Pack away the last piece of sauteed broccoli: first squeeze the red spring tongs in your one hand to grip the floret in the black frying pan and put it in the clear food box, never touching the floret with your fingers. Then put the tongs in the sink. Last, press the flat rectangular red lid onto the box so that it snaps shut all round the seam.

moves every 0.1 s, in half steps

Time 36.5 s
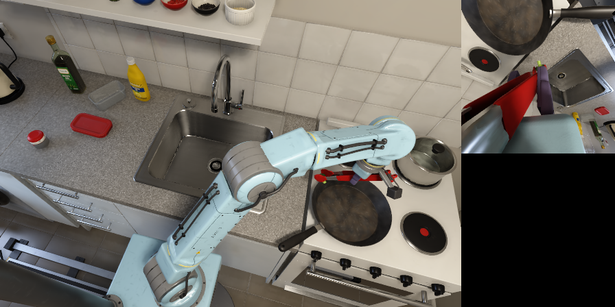C556 R585672348500600500424500435026e511617320

B501558500
B502562500
B503564500
B502567501
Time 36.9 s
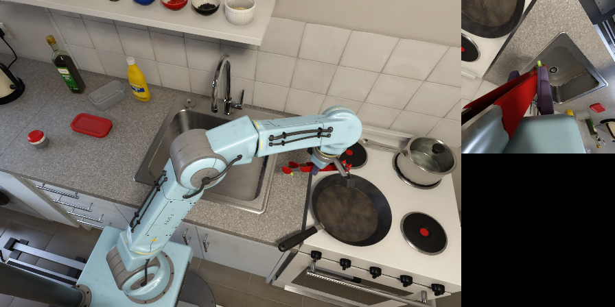C556 R558672355500600500424500435026e486617327

B502569501
B503569500
B502570500
B502572500
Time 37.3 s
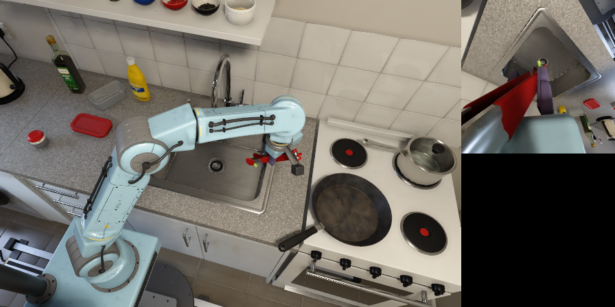C556 R528672363500600500424500435026e456617334

B502570501
B502569501
B502567500
B502565500
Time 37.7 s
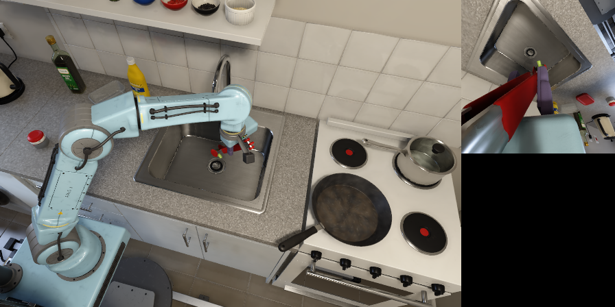C556 R498672370500600500424500435026e426617342

B503563500
B502561500
B501558500
B502553501
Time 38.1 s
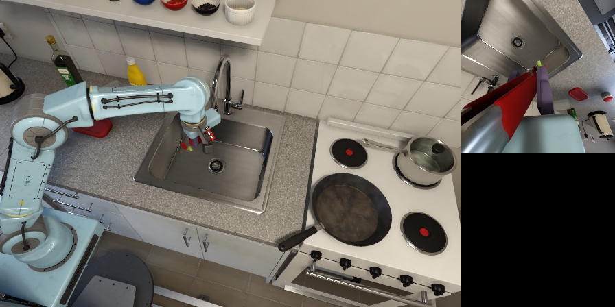C556 R473672377500600500424500435025e400617348

B502548501
B501544500
B501538500
B502533500
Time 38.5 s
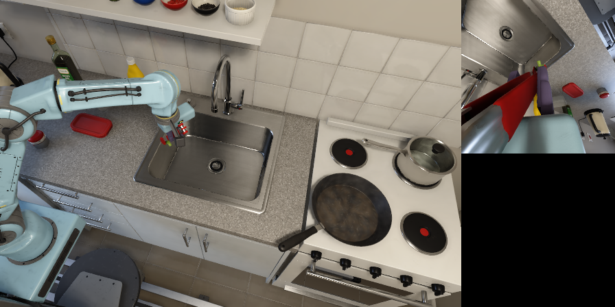C556 R455672382500600500424500435025e381617353

B501527500
B500522500
B501516500
R502500501 B501510500
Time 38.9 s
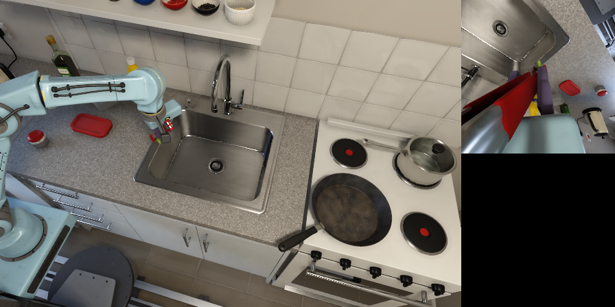C556 R447672384500600500424500435025e372617356

hold
hold
hold
hold
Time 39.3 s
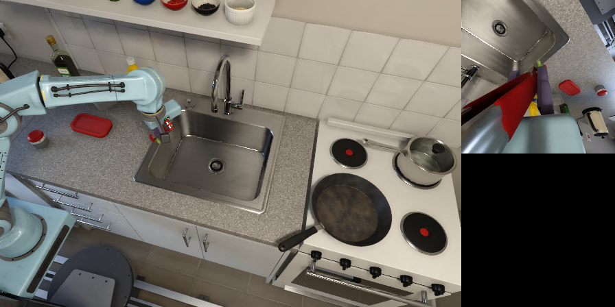C556 R447672384500600500424500435025e371617356

hold
hold
hold
R481502512500508500500
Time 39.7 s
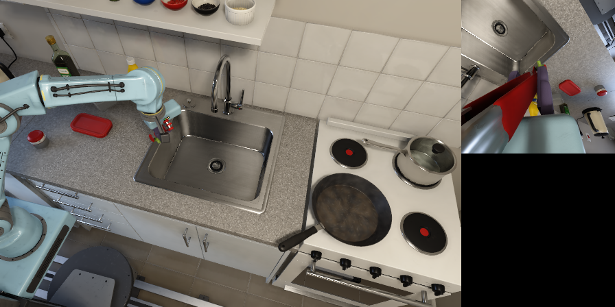C556 R446672384500600500423500436025e371617356

R460508527502516501500
R438510544502524501500
R423514553502530501500
R412514559503534499500
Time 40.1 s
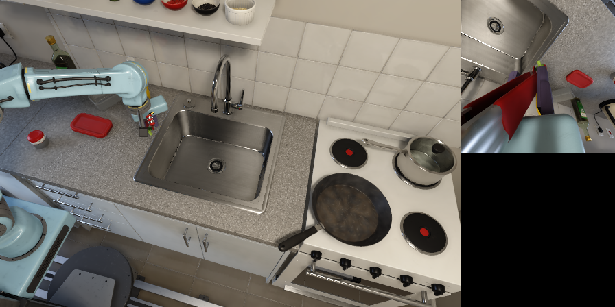C556 R432675394500600501412500452025e362613357

R409514561503536499500
R410516562503536502500
R412518563503534502500
R412516563502534501500
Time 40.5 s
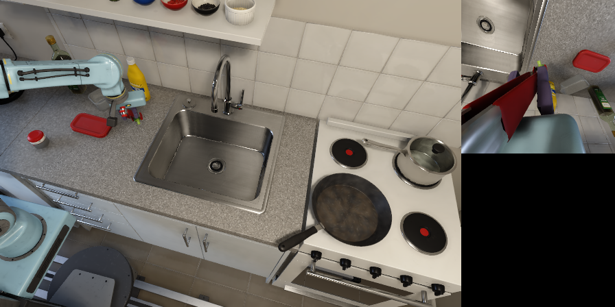C556 R412679407500600504403501477025e350609359

R411516565503534499500
R412516568504534500500
R413516569504534500500
R415516570503534499500
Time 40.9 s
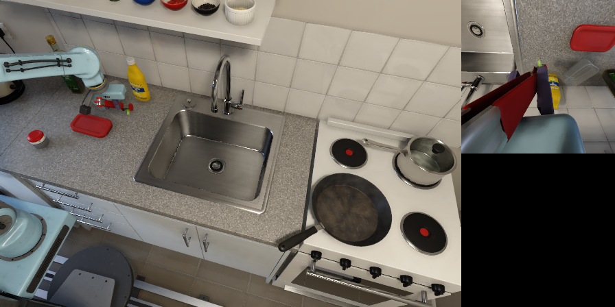C556 R393683422501600506400501503025e341607361

R415516570502534501500
R415518570503534502500
R419518570504532500500
R418518572503532499500
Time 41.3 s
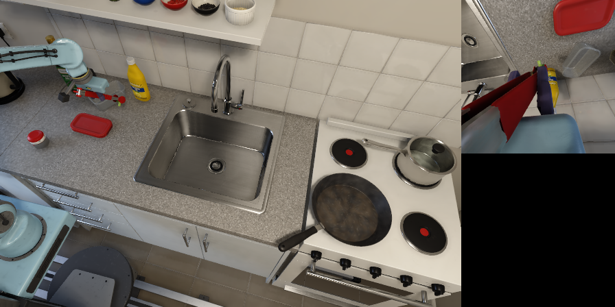C556 R375687437503600508404500528026e335609367

R417516574504532498500
R419518575504530498500
R422516574504530500500
R422518577504530500500e454530552
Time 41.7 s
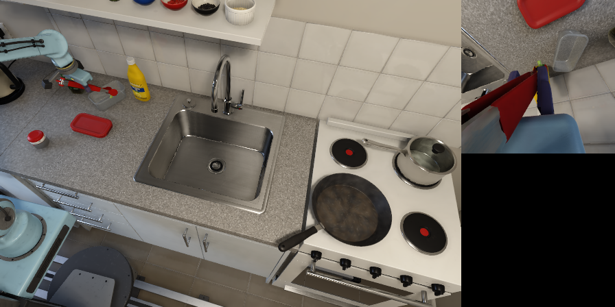C556 R357690454505599509413500550026e327613376

R422518577504530498500e450534554
R426516572504528498500
R435514568503524499500
R449512553503518499500
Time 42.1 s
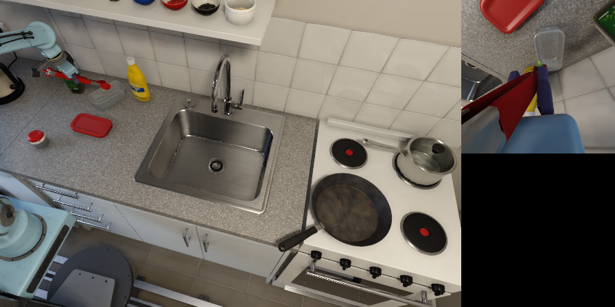C556 R342694469509599510424500566026e317621388

R464508536503514499500
R482502517
R497500505
hold
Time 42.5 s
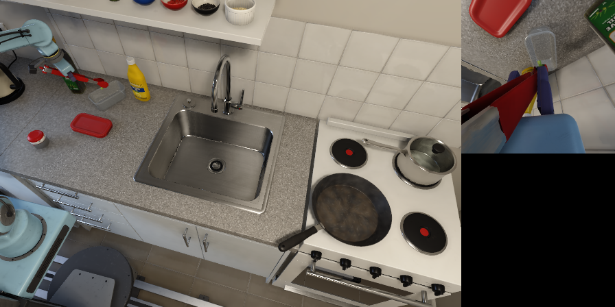C556 R338695472509599510428499569026e314624391

hold
hold
hold
R500512516501502498500
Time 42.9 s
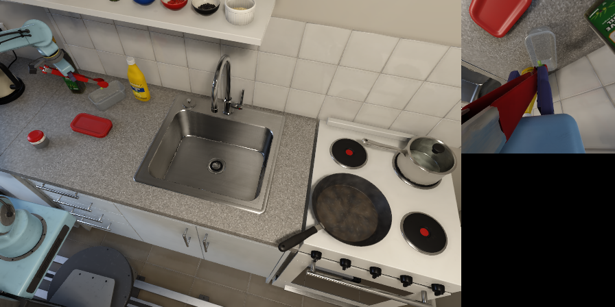C556 R338695473509599510428499569026e314624391

R500530531
R500552531
R501566517
R500562504500500500500
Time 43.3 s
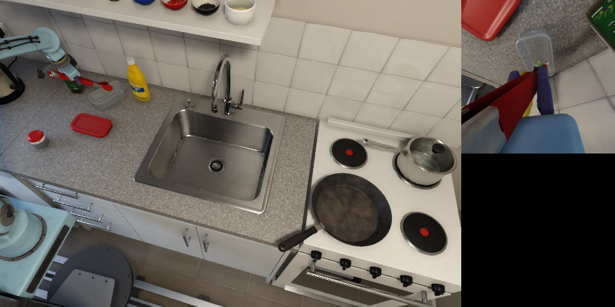C556 R338707478510599510428500570026e314630398

R500558500
R500544500
R500534500
R498518499
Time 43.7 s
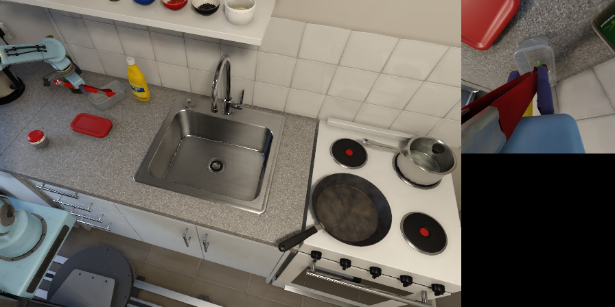C556 R338716478510599510428500570026e314633401

hold
R500498500
hold
hold
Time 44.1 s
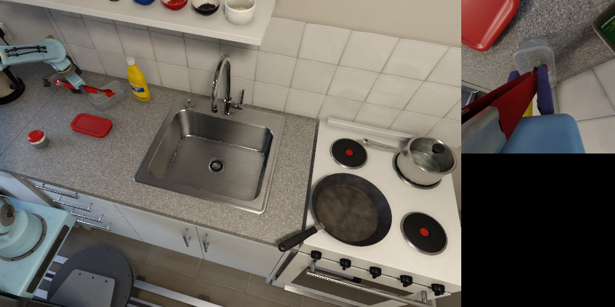C556 R338716478510599510428500570026e314633401

hold
R500500500500500500510
R500500500500500500507
hold
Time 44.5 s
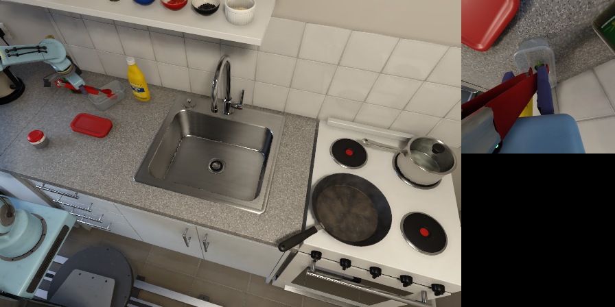C556 R338716478509599510428500570034e314634401

hold
R500486500
R500466500
R500442500
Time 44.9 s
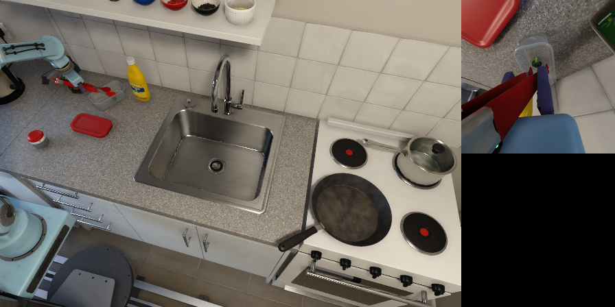C556 R338711478509599510428500570034e314632400

R500422500
R501416491500502500500
R503422476499504502500
R507442450494508506500
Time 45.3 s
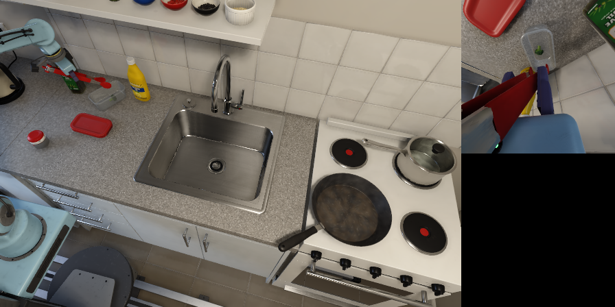C556 R339694474509599509430500571034e315626394

R512474416492514509500
R521494398492518509500
R531502392492520509500
R550508406492522505500
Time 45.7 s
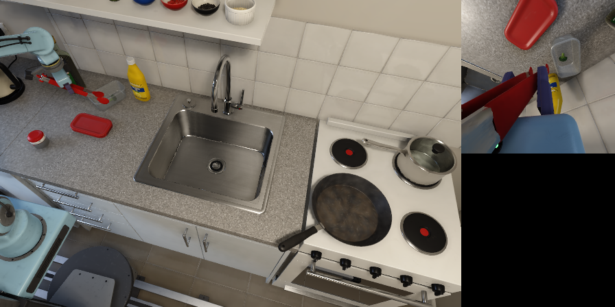C556 R344693453502600503440499580034e317616381

R572514420494522501500
R589518439498522496500
R599522457500522493500e520500503
R603522467501522491500
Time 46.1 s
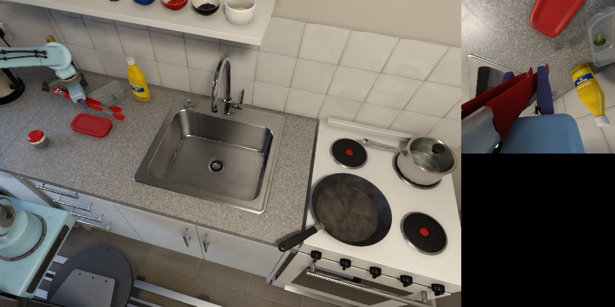C556 R364698441506600501454502589034e322613377

R603522469501522491500
R606522469501522491500
R603522469501520491500
R604522468501522491500
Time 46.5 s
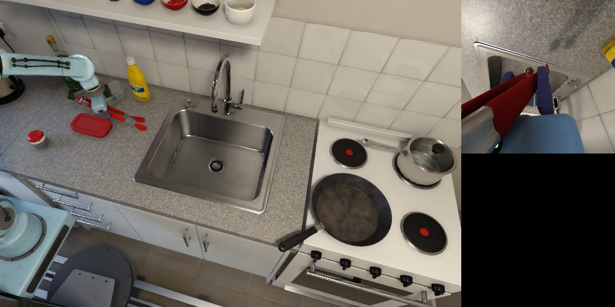C556 R387703434512599500470503595034e330616381

R604522468502522492500
R604522468502522492500
R604522468501520491500
R604522468501520491500
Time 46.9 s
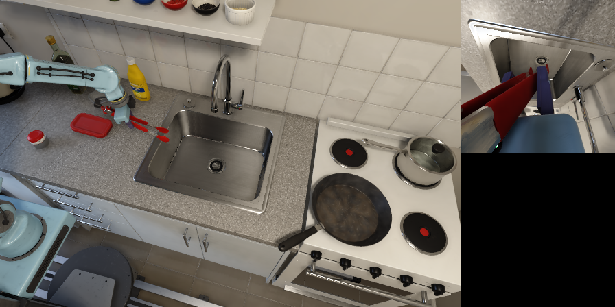C556 R410708427518598499485503599034e340621386

R603522469501522491500
R604522468502522489500
R603522469504522490500
R604522468502522492500
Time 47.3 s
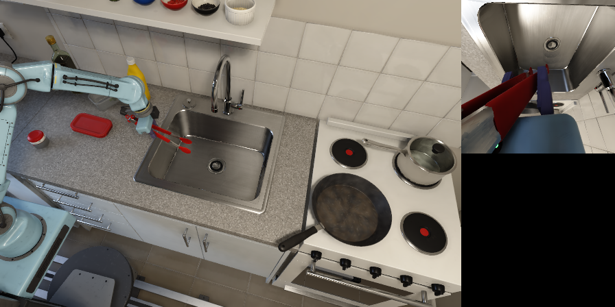C556 R433713421523597497502502600034e353628390

R604524468501520491500
R600532470501520491500
R594542473502518492500
R586556478501514494500
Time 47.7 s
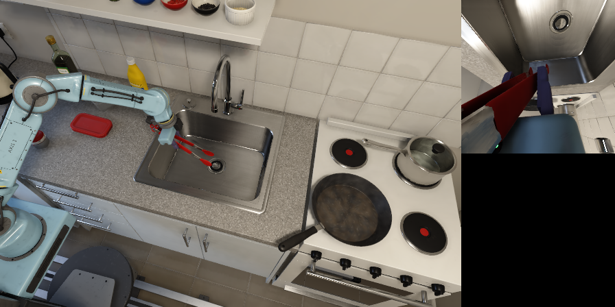C556 R454721415528596495517501599034e367639393

R579572483501512494500
R567584490500508496500
R555594494
R545598499501502498500
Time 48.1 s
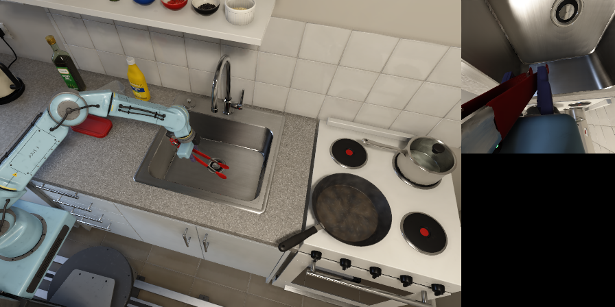C556 R469740412530595493522500598034e381655395

R538600502
R528598503
R517590503
R501582506
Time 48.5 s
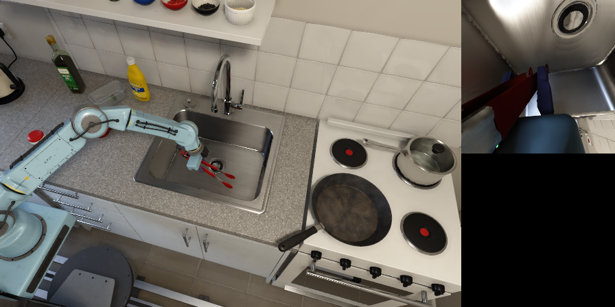C556 R474760413530595493522500597034e390672395

R487576506
R480572506e496542518
R478572505
R479570504
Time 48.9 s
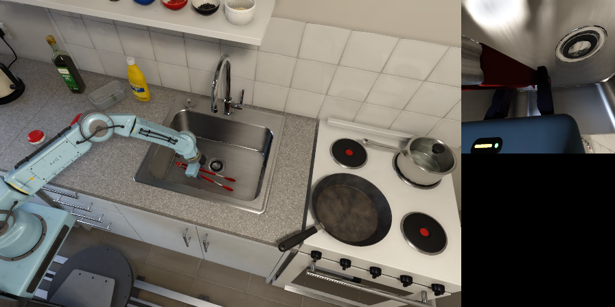C556 R470777414530595493522500598034e390682399

R483560504
R489552503
R494542501
R497528501500500500521
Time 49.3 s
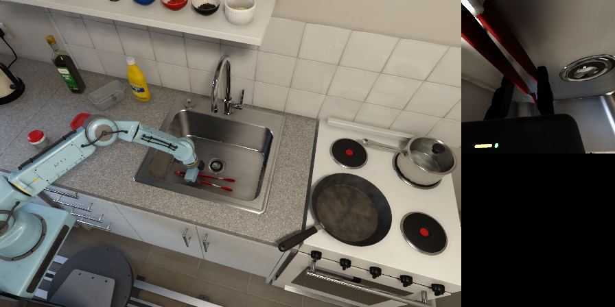C556 R468787414530595493522500598034e391689400

hold
hold
hold
hold
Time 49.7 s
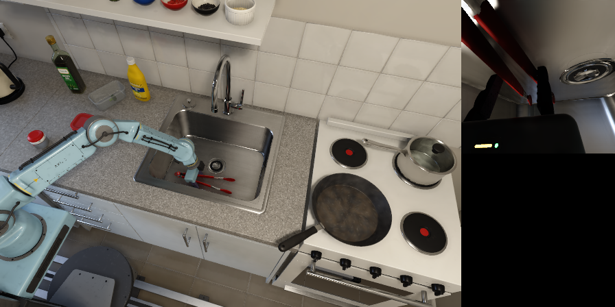C556 R468788414530595493522500598055e391690400

hold
hold
hold
R500478500
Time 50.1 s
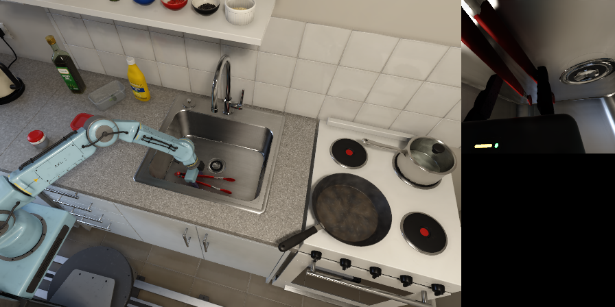C556 R468788414530595493522500598055e391690400

R500454500
R500430500
R496418500
R492406498501500503500
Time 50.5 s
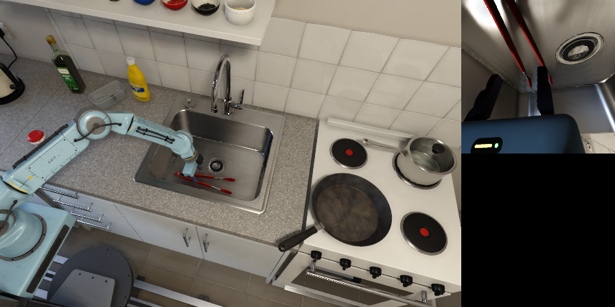C556 R467772414530595494522500598055e389679400

R487398494501500506500
R485396493500500507500
R482394496500500507500
R480394497500500507500
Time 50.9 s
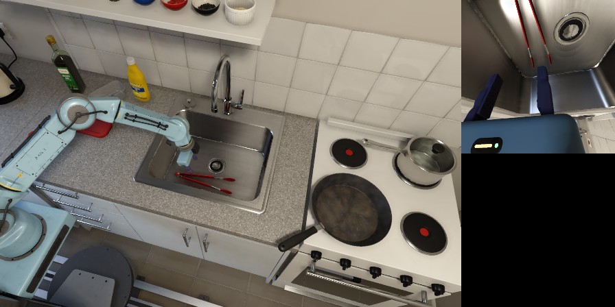C556 R464749413526597494522500598055e384662397

R477396495500500507500
R469400500502500508500
R457404509504500509500
R437420522503500511500
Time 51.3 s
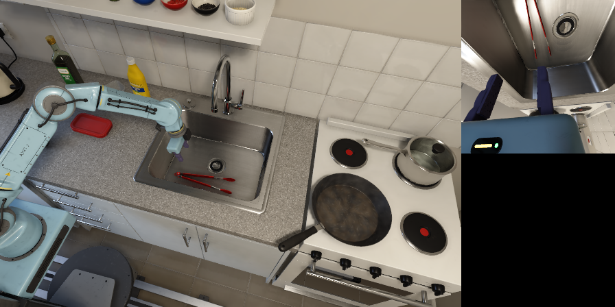C556 R456727414520598496522499598055e377647392

R422438532502500513500
R409456541502500513500
R403470544502502513500
R401480547502502513500
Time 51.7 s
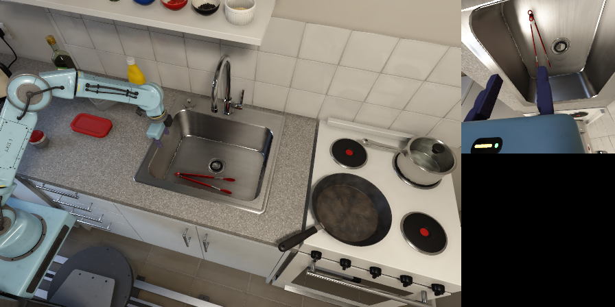C556 R436719422511599498523500597055e364637392

R401484550503500514500
R400486549503500514500
R401486547503500511500e444482508
R400488549503500511500
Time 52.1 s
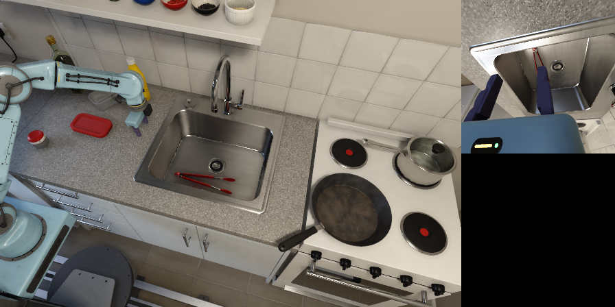C556 R414715432502600500523500597055e352631393

R401490547502500513500
R404492546502500513500
R402496548503500511500
R400500549503500511500
